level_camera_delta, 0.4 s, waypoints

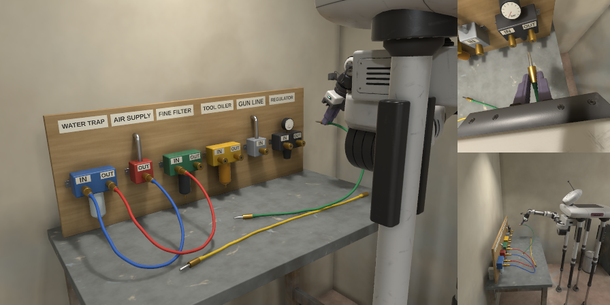R 344 232 1326, -30 85 44, 82 0 57, 14. Base. Camera 488, -1 24 97, 100 4 0

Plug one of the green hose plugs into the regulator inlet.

R445578495500500500486
